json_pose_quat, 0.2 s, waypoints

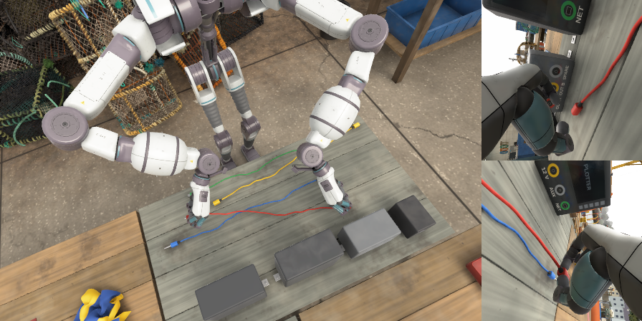R 587 -433 92, -14 -65 -74, 97 -25 4, 2, tips 24 42 133, 27 73 136, 8 55 79. L 822 136 55, 28 60 -74, -92 38 -4, 22, tips 24 -29 133, 25 -88 135, 8 -54 93. Base. Camera 1046 -312 1149, -47 14 -87, 47 87 -12
{"right": {"position": [0.587, -0.433, 0.092], "rotation": [0.234, 0.743, 0.565, -0.271], "gripper": 0.002, "thumb": [0.024, 0.042, 0.133], "index": [0.027, 0.073, 0.136], "middle": [0.008, 0.055, 0.079]}, "left": {"position": [0.822, 0.136, 0.055], "rotation": [0.308, -0.525, 0.772, 0.182], "gripper": 0.022, "thumb": [0.024, -0.029, 0.133], "index": [0.025, -0.088, 0.135], "middle": [0.008, -0.054, 0.093]}, "base": [0.000, 0.000, 0.000]}

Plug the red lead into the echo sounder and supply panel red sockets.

{"right": {"position": [0.562, -0.458, 0.093], "rotation": [0.233, 0.743, 0.563, -0.275], "gripper": 0.000, "thumb": [0.025, 0.051, 0.129], "index": [0.028, 0.064, 0.131], "middle": [0.008, 0.056, 0.079]}, "left": {"position": [0.819, 0.108, 0.052], "rotation": [0.308, -0.522, 0.775, 0.181], "thumb": [0.024, -0.028, 0.133], "index": [0.025, -0.089, 0.135]}}
